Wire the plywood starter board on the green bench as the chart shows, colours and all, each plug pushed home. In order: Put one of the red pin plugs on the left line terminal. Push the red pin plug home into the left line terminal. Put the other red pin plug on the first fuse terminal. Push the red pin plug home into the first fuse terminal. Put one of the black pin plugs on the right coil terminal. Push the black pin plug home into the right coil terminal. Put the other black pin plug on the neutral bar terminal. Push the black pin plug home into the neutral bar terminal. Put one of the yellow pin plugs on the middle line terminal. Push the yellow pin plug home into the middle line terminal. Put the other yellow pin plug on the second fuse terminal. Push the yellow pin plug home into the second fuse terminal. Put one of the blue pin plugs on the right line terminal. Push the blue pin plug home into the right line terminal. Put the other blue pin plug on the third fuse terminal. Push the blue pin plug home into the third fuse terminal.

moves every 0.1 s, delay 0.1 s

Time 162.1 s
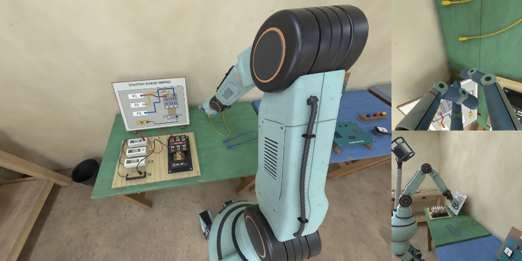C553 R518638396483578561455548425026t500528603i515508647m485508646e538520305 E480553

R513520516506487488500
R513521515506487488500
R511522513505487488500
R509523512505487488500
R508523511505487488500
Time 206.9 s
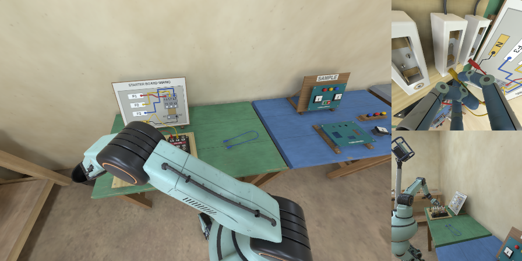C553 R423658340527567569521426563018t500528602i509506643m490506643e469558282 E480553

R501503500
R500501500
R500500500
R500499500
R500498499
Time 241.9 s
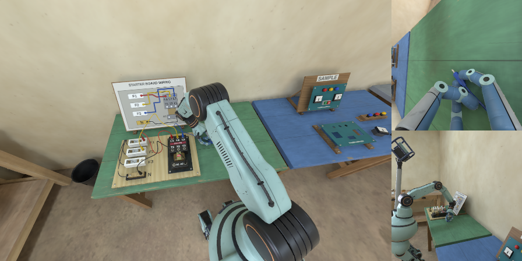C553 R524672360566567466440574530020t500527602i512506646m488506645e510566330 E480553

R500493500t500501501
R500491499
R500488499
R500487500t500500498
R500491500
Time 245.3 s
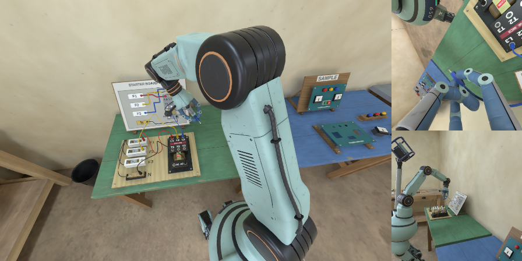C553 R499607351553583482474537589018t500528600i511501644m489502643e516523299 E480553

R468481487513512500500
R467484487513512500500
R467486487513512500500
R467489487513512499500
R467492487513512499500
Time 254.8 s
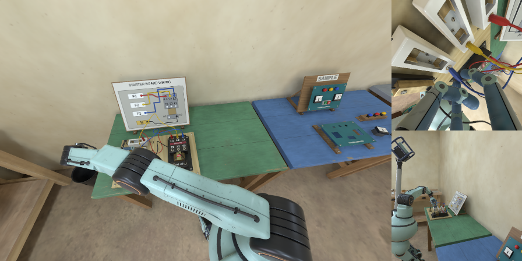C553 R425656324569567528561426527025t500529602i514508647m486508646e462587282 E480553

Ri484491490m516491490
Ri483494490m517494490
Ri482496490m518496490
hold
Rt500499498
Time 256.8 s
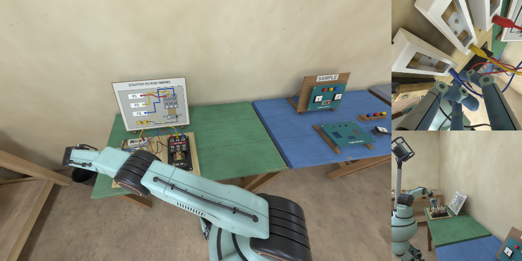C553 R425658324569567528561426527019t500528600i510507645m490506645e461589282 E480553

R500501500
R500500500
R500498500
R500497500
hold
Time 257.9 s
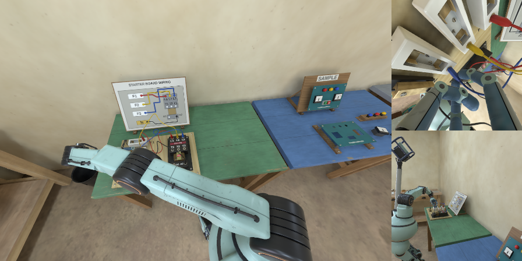C553 R426657324569567528561426527023t500528600i515506644m486505643e462587282 E480553

Ri501502502m497503502
Ri499501502m500502503
Rt500500499i497500502m503500503
Rt500499498i497500501
Rm503499501
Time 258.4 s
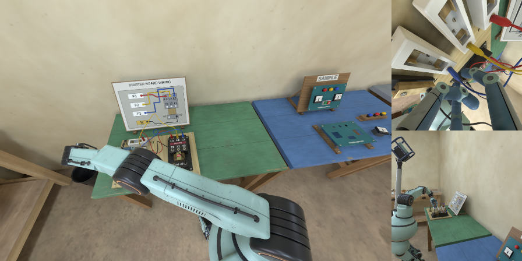C553 R426657324569567528561426527029t500528602i517509646m483509646e462587282 E480553

Rm502500500
hold
Rt500500501
R499498500
R496488498501499501500t500501502
R492476496501499503500
R490465495501498505500
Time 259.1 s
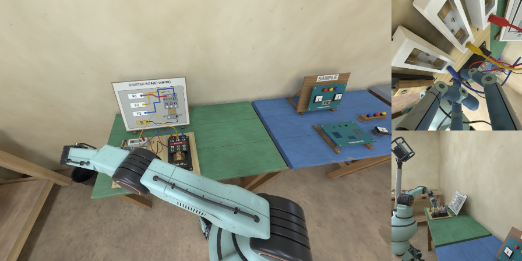C553 R425654324568567529562426527026t500528601i515509646m485509647e462585282 E480553

R489458495501498506500
R490453493499498508500
R494453492497498509500
R501453493496499508500
R508457496496500506500
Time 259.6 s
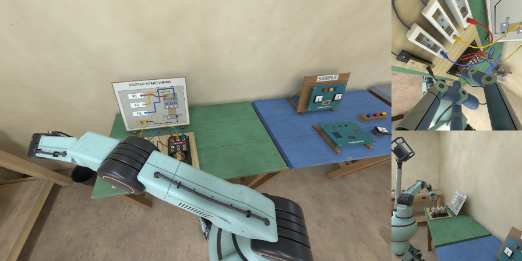C553 R420632321557576530570435530026t500529602i515509646m485509647e466565279 E480553

R507475498497500503500
R502491499
R499500500
hold
R502499501t500488521i501501500m498501500
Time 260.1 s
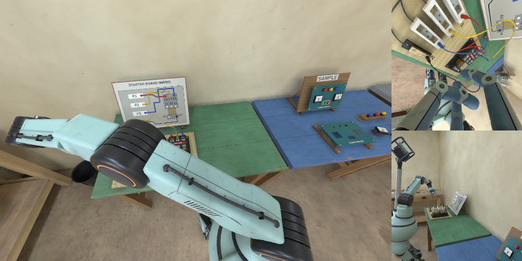C553 R422620319553580528573440533026t500529602i515509646m485509647e471554279 E480553

R511492504499501500500t500454541i512507500m488507500
R520485507497502500500t500442539i517510500m482510500
R523486508497503500500t500451524
R518492507498503499500t500470508
R509497503t500486502i504502500m496502500
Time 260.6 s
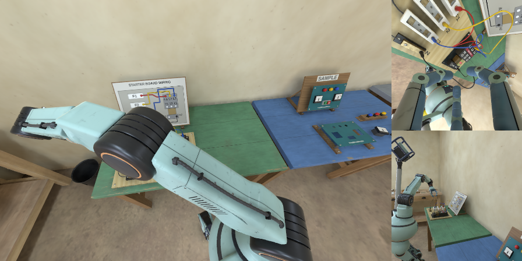C553 R428616322554581524574441533044t500477644i528517646m471517647e476546281 E480553

hold
R500500500
Rt500499500
hold
hold
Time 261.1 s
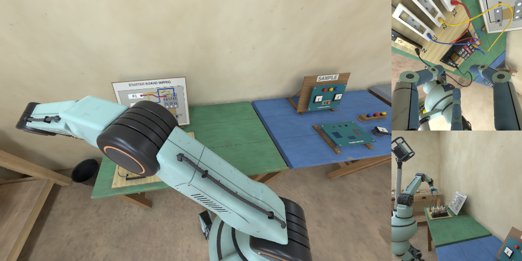C553 R431615323555581522574441532059t500463646i532519646m468519647e477545282 E480553

hold
hold
hold
hold
hold
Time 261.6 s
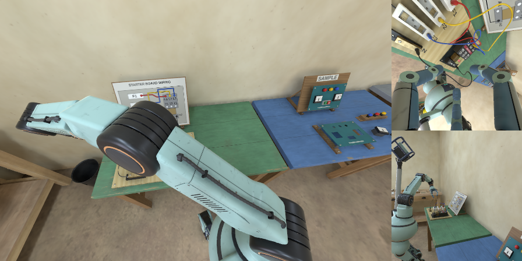C553 R431615323555581522574441532059t500462646i532519646m468519647e477545282 E480553

hold
hold
hold
hold
hold
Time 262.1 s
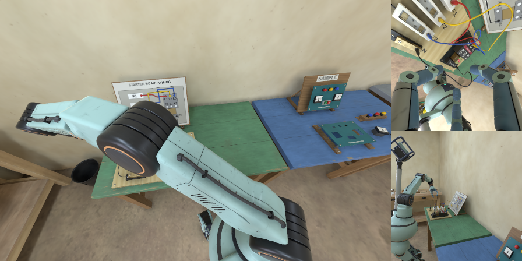C553 R431615323555581522574441532059t500462646i532519646m468519647e477545282 E480553

done
